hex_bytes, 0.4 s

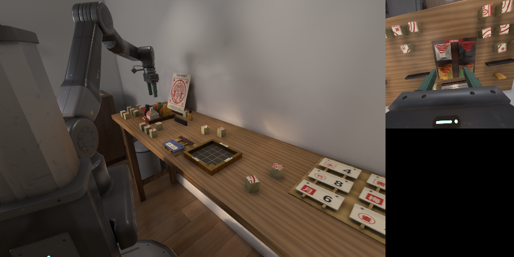R -252 237 1067, 0 100 0, -55 0 83, 67. Base. Camera 396, -2 41 91, 100 6 0

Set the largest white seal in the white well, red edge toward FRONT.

6D28DB65480080080017C800800800
